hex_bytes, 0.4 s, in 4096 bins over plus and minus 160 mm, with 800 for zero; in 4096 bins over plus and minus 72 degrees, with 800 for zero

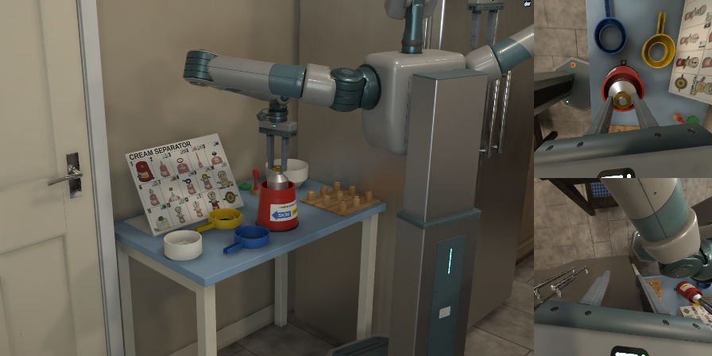R 744 265 2258, 0 100 0, -86 0 -51, 60. L 39 676 2156, 0 100 0, -83 0 56, 44. Base. Camera 883, 0 32 95, 100 0 0

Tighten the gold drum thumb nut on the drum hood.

8008008008008008008877FD7FA8098018016C6A0C800800800
